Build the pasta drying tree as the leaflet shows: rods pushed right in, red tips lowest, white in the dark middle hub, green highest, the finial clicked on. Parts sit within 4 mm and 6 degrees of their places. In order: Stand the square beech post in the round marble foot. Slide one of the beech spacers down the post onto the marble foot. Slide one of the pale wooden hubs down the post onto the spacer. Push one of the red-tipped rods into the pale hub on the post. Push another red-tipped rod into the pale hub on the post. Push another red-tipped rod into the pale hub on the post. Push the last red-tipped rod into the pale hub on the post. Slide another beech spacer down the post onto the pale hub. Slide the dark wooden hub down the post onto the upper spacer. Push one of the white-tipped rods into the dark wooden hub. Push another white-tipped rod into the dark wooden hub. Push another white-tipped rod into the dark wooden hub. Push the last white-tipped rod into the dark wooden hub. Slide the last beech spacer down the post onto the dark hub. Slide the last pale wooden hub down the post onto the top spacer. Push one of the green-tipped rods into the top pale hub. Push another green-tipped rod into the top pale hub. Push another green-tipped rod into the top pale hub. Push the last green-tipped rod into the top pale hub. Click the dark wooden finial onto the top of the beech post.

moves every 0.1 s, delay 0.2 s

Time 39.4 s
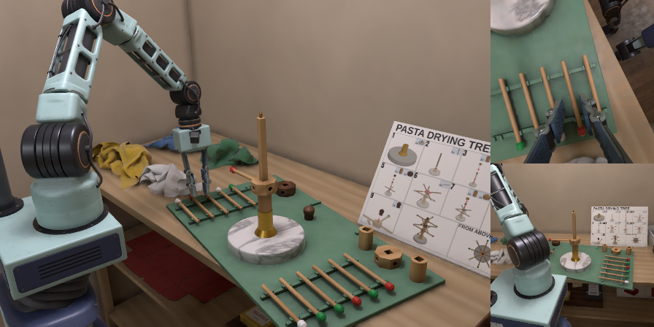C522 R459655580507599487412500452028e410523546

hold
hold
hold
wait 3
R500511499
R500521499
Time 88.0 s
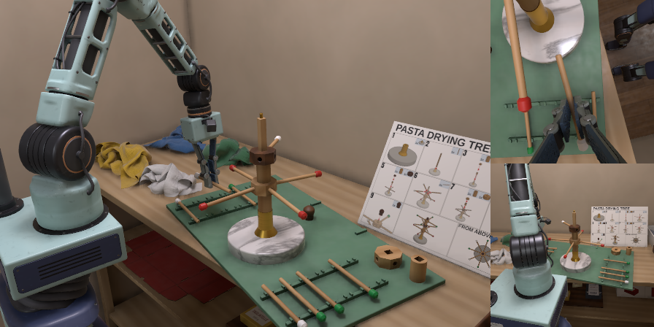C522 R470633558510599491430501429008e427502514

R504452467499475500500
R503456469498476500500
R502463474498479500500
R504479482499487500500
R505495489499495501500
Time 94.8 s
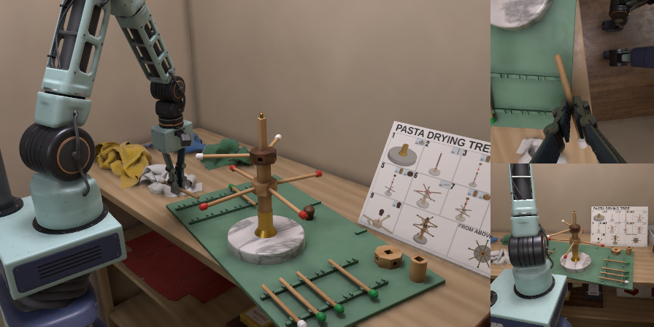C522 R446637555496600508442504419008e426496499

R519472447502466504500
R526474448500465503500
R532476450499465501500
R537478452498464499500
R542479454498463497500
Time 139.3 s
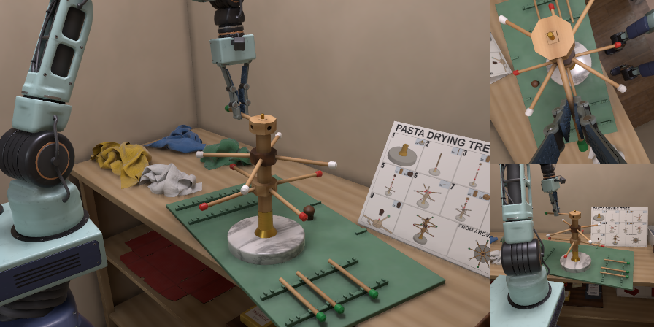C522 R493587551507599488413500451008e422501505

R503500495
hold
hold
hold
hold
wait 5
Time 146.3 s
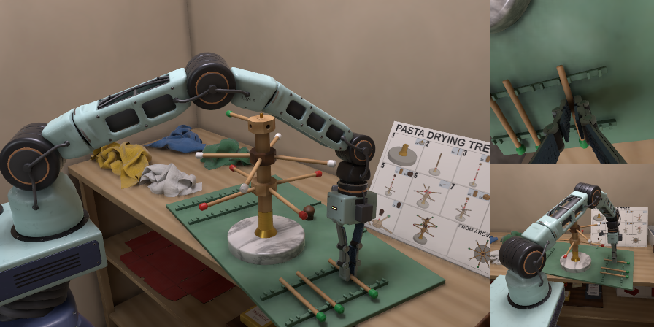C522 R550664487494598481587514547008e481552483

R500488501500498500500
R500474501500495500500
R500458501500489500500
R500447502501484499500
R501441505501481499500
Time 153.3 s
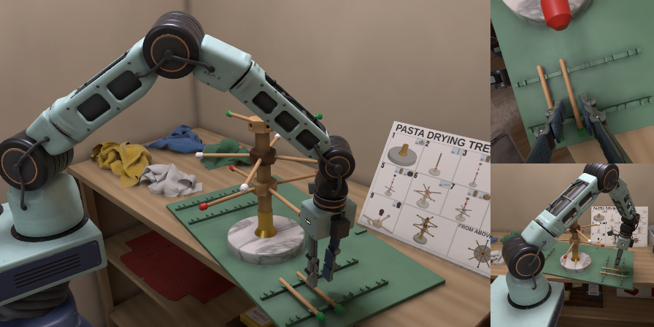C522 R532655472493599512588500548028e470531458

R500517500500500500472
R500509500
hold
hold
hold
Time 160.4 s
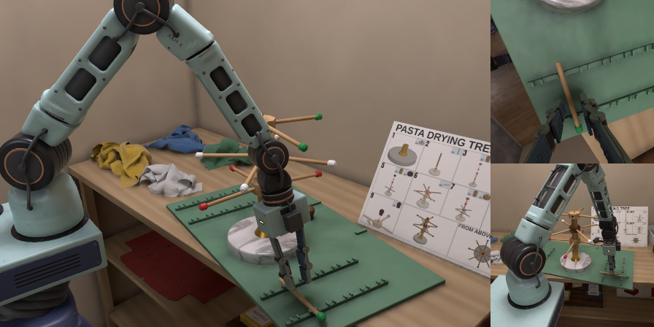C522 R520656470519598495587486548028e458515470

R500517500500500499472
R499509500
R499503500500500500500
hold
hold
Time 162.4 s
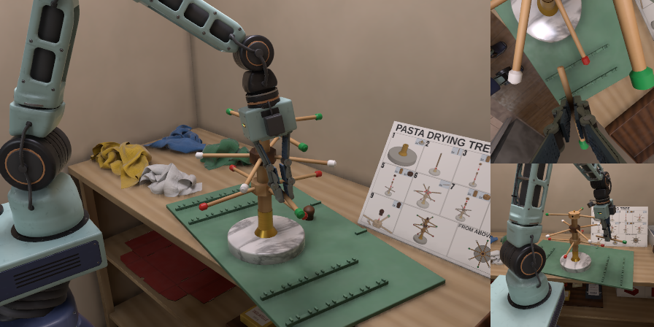C522 R512602479516598489597486521008e422494473

R471451527500530507500
R465462533501534507500
R462477538502537507500
R460494541502538506500
R462509542501537504500
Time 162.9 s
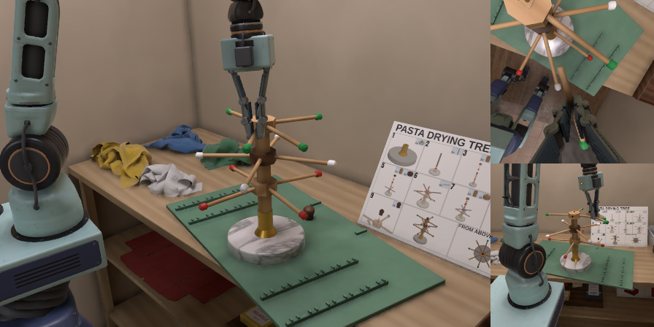C522 R497576494500599486594495466008e415493476

R466521540501537502500
R475527534501533501500
R487524522501523501500
R498516511501512500500
R501507503501505500500
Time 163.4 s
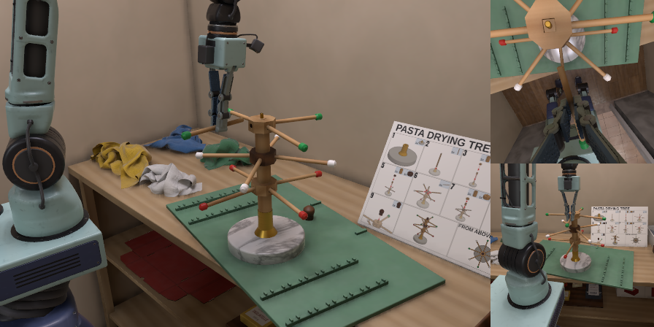C522 R480584514488599491554499416008e414493479

R501502500
hold
hold
R506498504
R512497507500499499500
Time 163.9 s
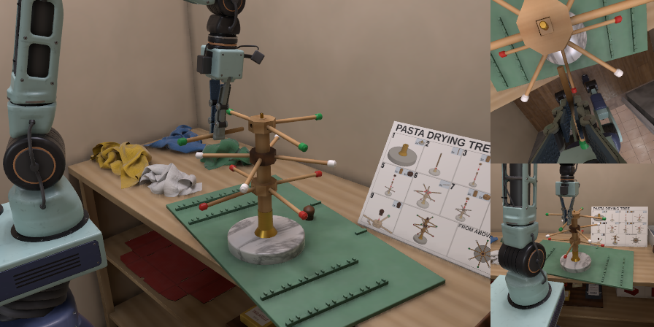C522 R480587515487599493548500412008e415493479

R513499507
R510500506
R509500505
R510500506
R510500506
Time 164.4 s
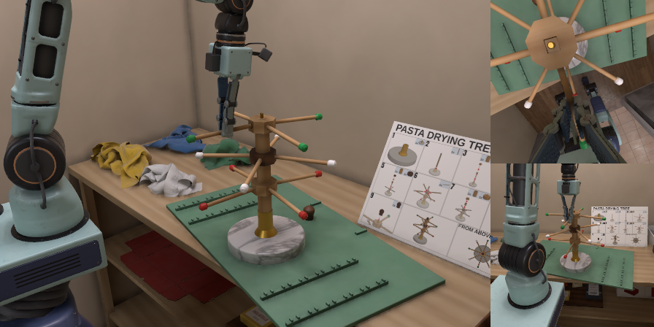C522 R485587519488599493549500413008e421495481

R509500505
R506500503
hold
hold
hold
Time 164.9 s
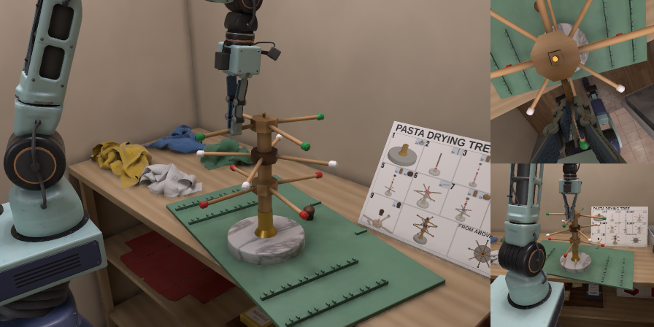C522 R489587521488599493549500413008e425496483

R500499500500500500520
hold
R500500500
hold
hold
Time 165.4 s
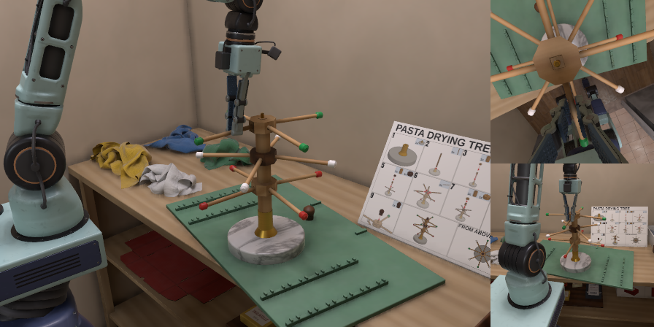C522 R490587521488599493549500413026e425496483

hold
R501494501
R502482502
R496473508500503500500
R485470519500507500500
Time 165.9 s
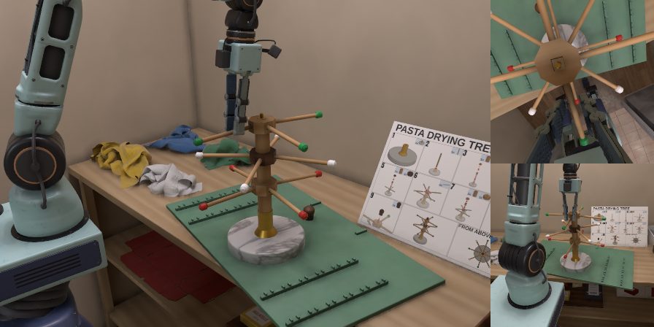C522 R490583521488599493549500413028e424496483

R476476533500512500500
R470488545500518500500
R471502552500521501500
R474513555500521501500
R481523555500521501500
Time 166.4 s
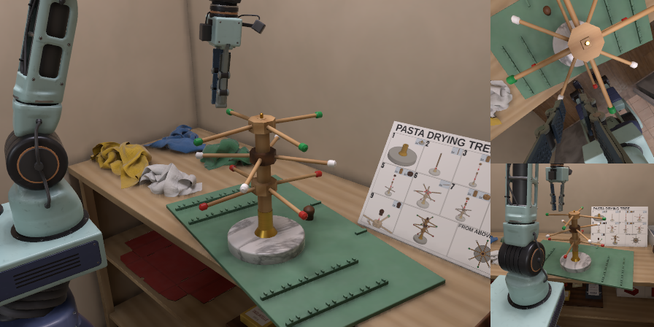C522 R476575544486599496521499402028e421496486

R488529555501521500500
R496535551501521497500
R504541548500521491500
R512544542499520486522
R518547537498519484500
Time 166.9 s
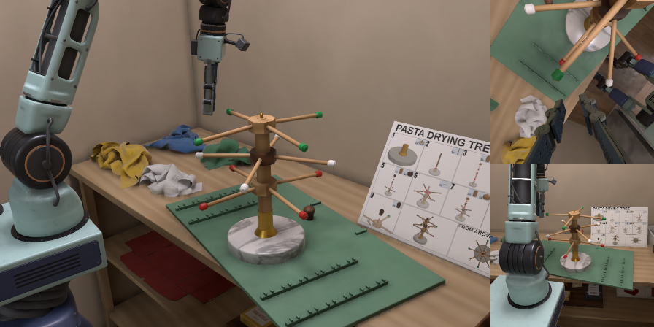C522 R473591569491600499485498401028e428502501

R525549530496519482500
R532551523494518481500
R536552516493516480500
R541551508492515480500
R543547499490512481500
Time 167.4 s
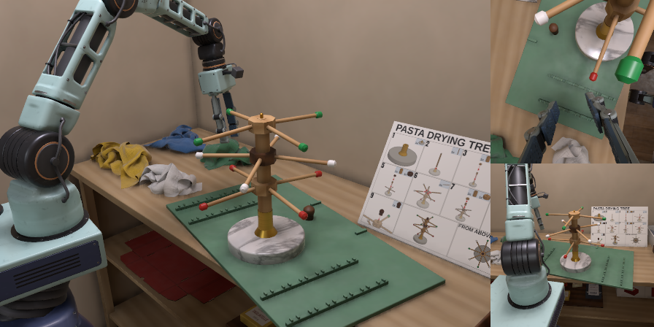C522 R487618584521597486452498412050e430517525

R546546492489509481500
R547543486489506482500
R548541480488502482500
R547536474488500482500
R544532471488499482500
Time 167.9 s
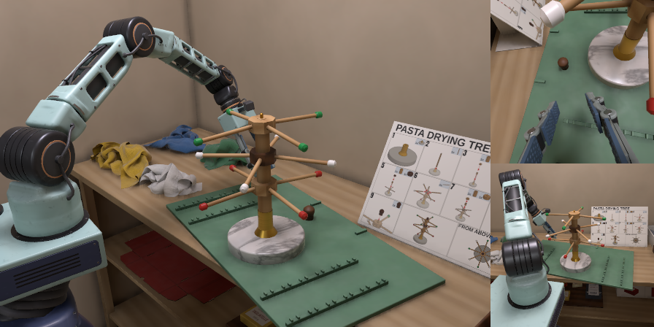C522 R511642580547580462438499422050e432544545

R538526472490499485500e504537511
R527518479494499491500
R516510486497499496500
R506504494
R502501498
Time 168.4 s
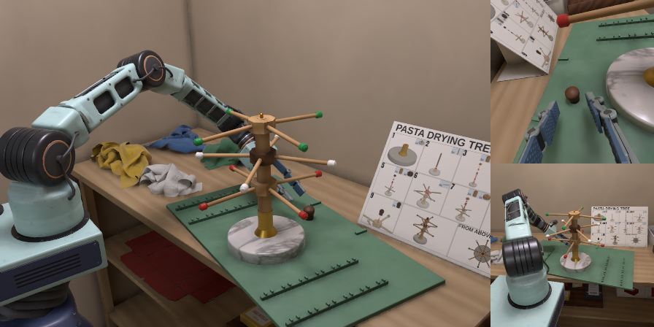C522 R527654568562562452438500421050e434560550

hold
hold
R506506495
R513512490
R517515487500500499500
R517515487
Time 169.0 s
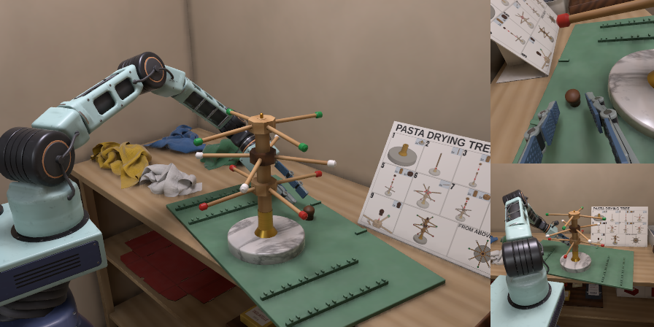C522 R529657566562562452439500421050e436562550

R513513490
R509509493500500500460
R504504498500500500460
R501501500500499500460
R500500500500499500460
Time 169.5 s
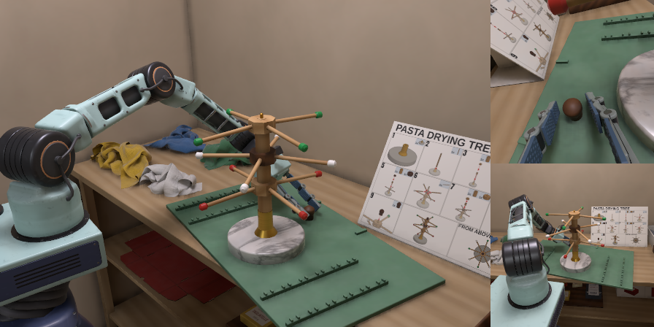C522 R536663561562561451438500421045e440567549

hold
hold
R499498500
R499490500
R498480502
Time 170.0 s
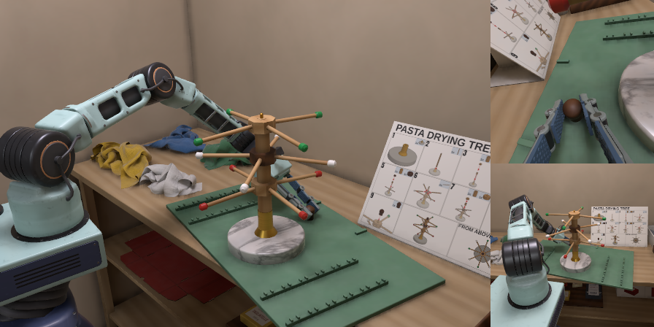C522 R536663561563561452439500421029e439567549

R491473510
R482470519500501500500
R473464528
R468458531
R467453530
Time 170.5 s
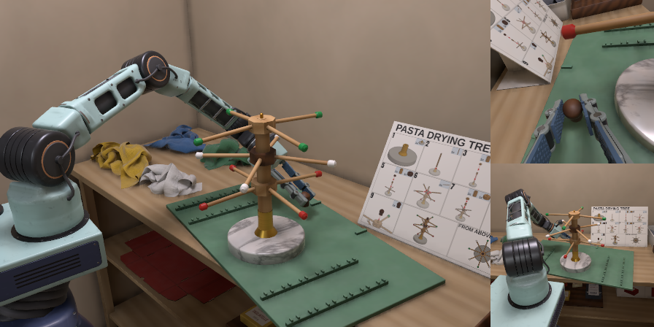C522 R531650567563561452439501421029e434557549

R467449527
R469446519
R472444510
R476440499500501501500e486461485
R480440487e487457479
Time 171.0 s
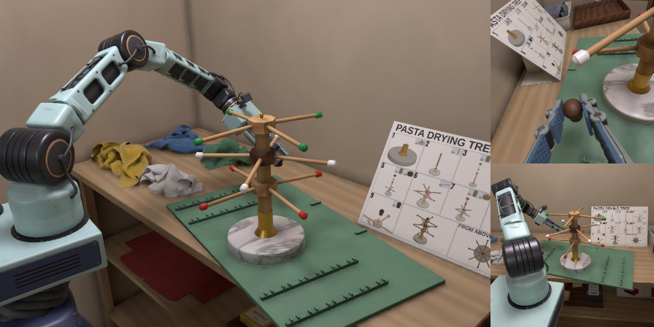C522 R513623581563561452439501421029e422542548

R486443475e486456474
R490446466499502500500e487457469
R495450458
R498454452
R500460447
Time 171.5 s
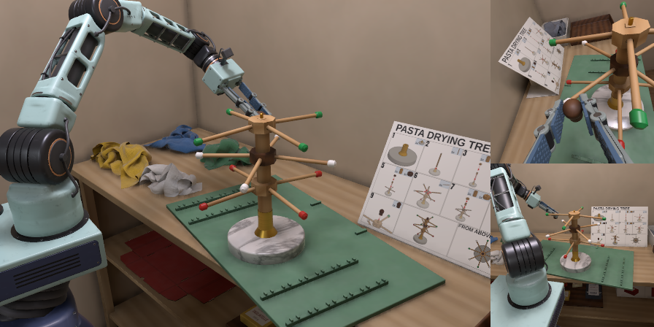C522 R504591569562562452438501421029e414517532

R502464444
R504469443
R504475446
R503486459
R502496474
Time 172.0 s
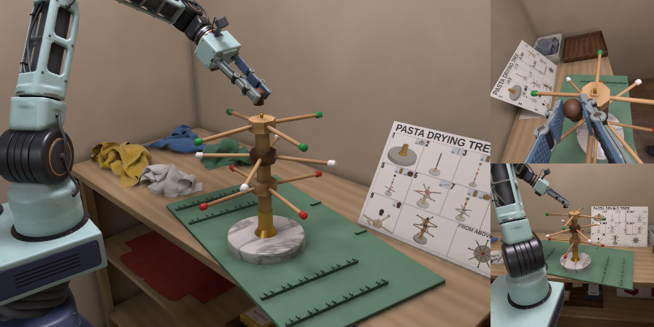C522 R504571540562562452438500421029e408499507

R502500488
hold
R500500500
hold
R500502500
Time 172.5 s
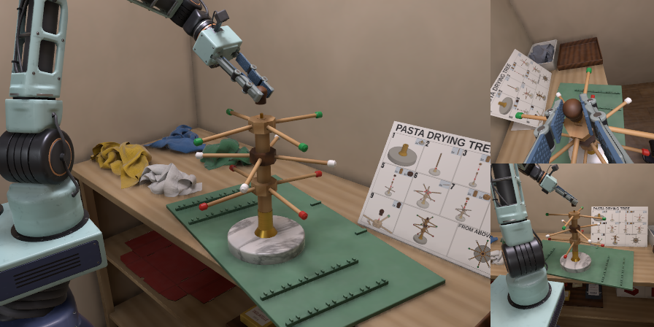C522 R505569530561562451437500422029e407497502

R501508500499500499500
R501515500498500499500
R500517500
R500515500
R500512499
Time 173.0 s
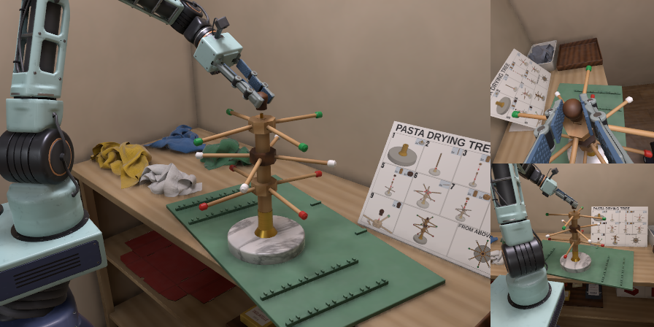C522 R505574530562560449437499422029e408498505

R501510499
R501508499
R501507499
hold
hold
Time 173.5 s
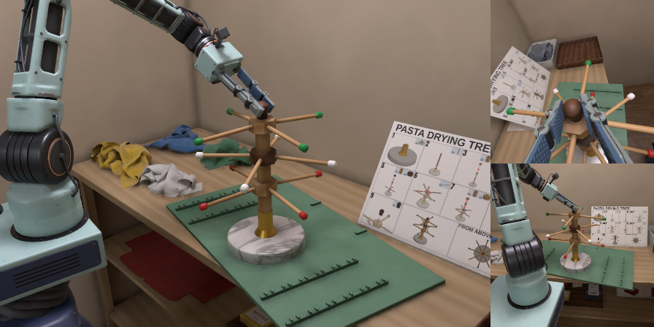C522 R505578529562560450437500422029e409499506

hold
R500501500
R500496500
R500491499
R500488499
R500492500
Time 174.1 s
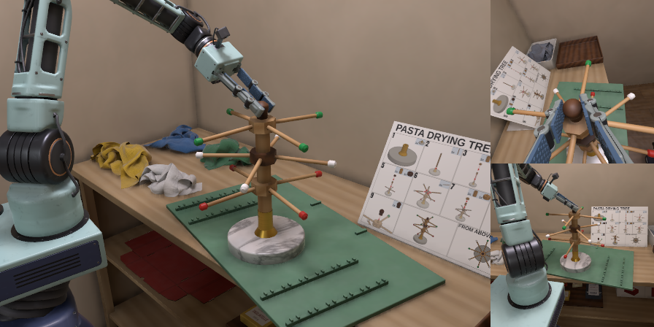C522 R505577530562560450438500422029e408498505

hold
R499499500
hold
R500500499499500501500
R500500500
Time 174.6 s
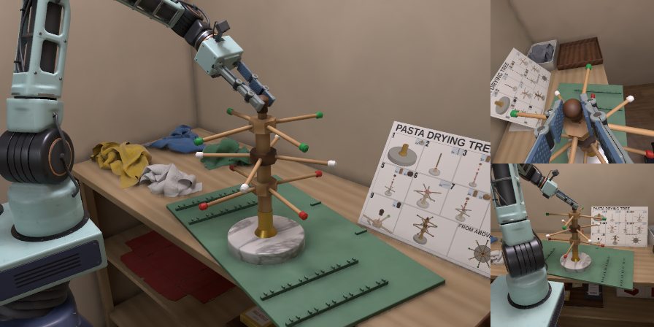C522 R505574530562560450437500422029e408498504

R499502500
R499506500
R499510500
R499510499
R499507499
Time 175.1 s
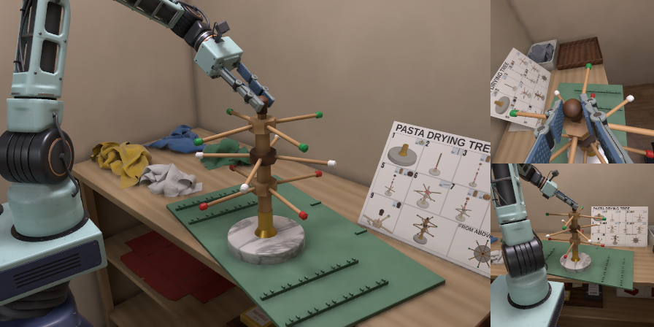C522 R505576530562560450438500422029e408498505

hold
R500502500
hold
hold
R500502500500500500520
hold
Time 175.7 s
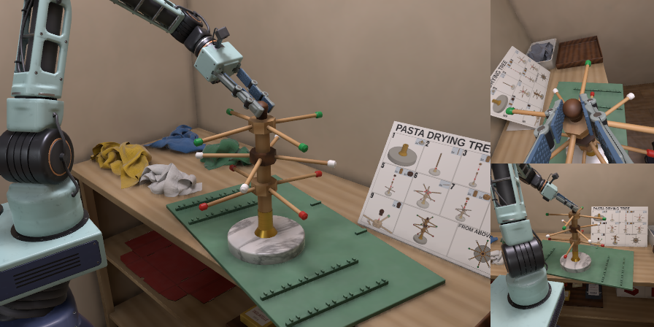C522 R505578530562560450437500422029e408499506

hold
hold
hold
hold
hold
R500500500
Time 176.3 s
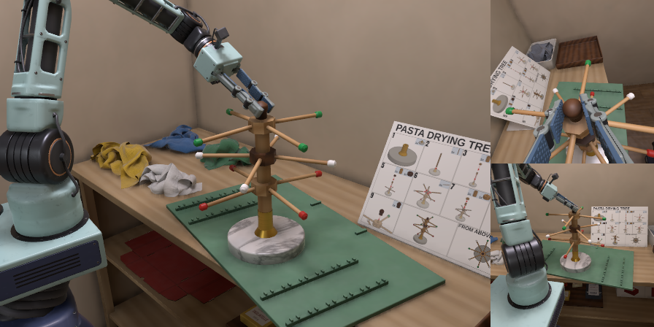C522 R505579530562560450437500422039e408499506

hold
hold
R496495503
R488488507
R477479511
R468470514
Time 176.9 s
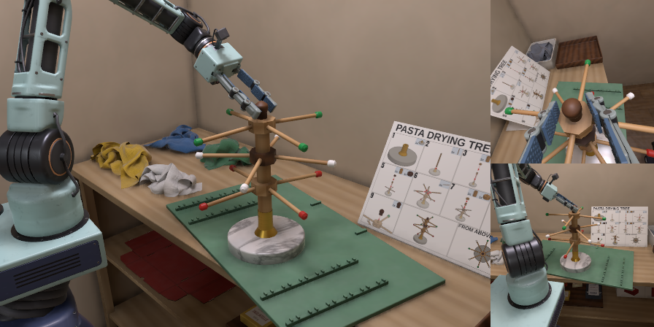C522 R504577530562560450438500422050e407498505

R463465513
R461462513
R461462511
R462464510
R467469507
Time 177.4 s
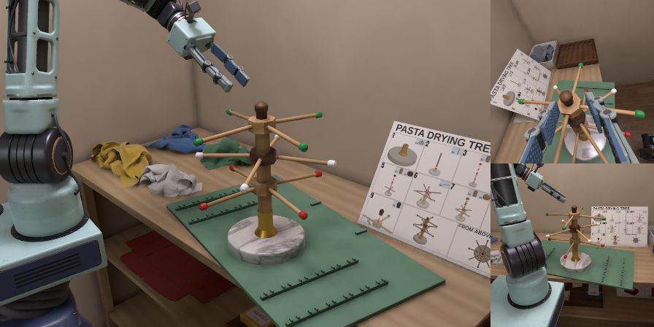C522 R485559538563560451438500421050e401494496

R476478505
R487487503499501501500
R495495501
R499499500
hold
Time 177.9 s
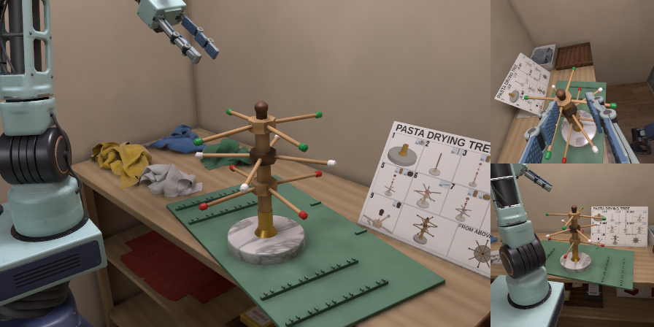C522 R472547541562561450438499422050e399494494

hold
hold
hold
hold
hold
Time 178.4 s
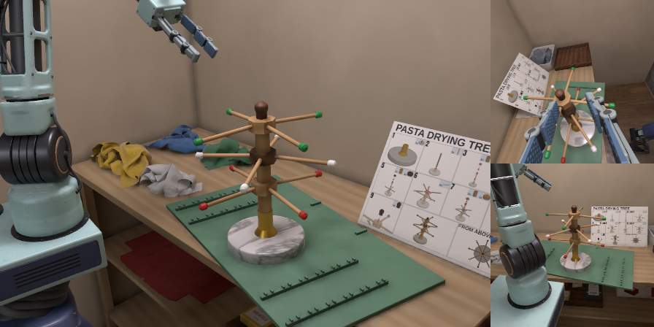C522 R472547541562560450437499422050e399494494

hold
hold
hold
hold
hold
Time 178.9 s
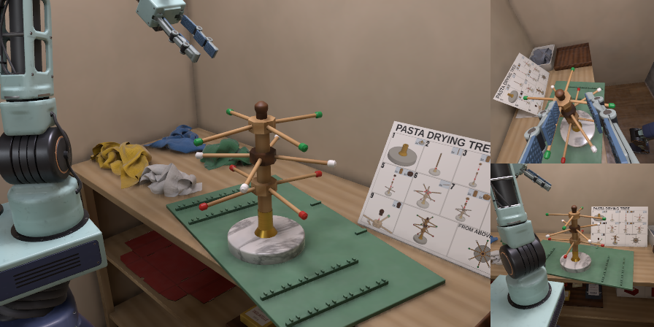C522 R472547541562560450437499422050e399494494

done
